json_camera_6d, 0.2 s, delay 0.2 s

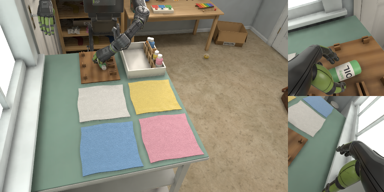R -500 -375 1214, -7 71 70, 18 70 -69, 96, tips 15 -12 123, 21 106 124, 4 106 125, -13 107 122, -28 104 102. L -260 -224 1379, -21 37 91, 93 -22 31, 57, tips 15 -11 124, 24 -83 126, 6 -83 126, -10 -40 66, -21 -39 60. Base. Camera 1682, 7 -71 -70
{"right": {"position": [-0.500, -0.375, 1.214], "rotation": [0.981, -0.078, 0.178, 0.181, 0.702, -0.689], "gripper": 0.096, "thumb": [0.015, -0.012, 0.123], "index": [0.021, 0.106, 0.124], "middle": [0.004, 0.106, 0.125], "ring": [-0.013, 0.107, 0.122], "little": [-0.028, 0.104, 0.102]}, "left": {"position": [-0.260, -0.224, 1.379], "rotation": [-0.310, -0.904, 0.293, 0.927, -0.219, 0.306], "gripper": 0.057, "thumb": [0.015, -0.011, 0.124], "index": [0.024, -0.083, 0.126], "middle": [0.006, -0.083, 0.126], "ring": [-0.010, -0.040, 0.066], "little": [-0.021, -0.039, 0.060]}, "base": [0.000, 0.000, 0.000]}

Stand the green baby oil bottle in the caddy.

{"right": {"position": [-0.500, -0.375, 1.214], "rotation": [0.981, -0.079, 0.177, 0.181, 0.702, -0.689], "gripper": 0.096, "thumb": [0.015, -0.012, 0.123], "index": [0.021, 0.106, 0.124], "middle": [0.004, 0.106, 0.125], "ring": [-0.013, 0.107, 0.122], "little": [-0.028, 0.104, 0.102]}, "left": {"position": [-0.266, -0.216, 1.400], "rotation": [-0.310, -0.905, 0.293, 0.926, -0.218, 0.307], "gripper": 0.057, "thumb": [0.015, -0.011, 0.124], "index": [0.024, -0.082, 0.126], "middle": [0.006, -0.083, 0.126], "ring": [-0.010, -0.040, 0.066], "little": [-0.021, -0.040, 0.059]}, "base": [0.000, 0.000, 0.000]}
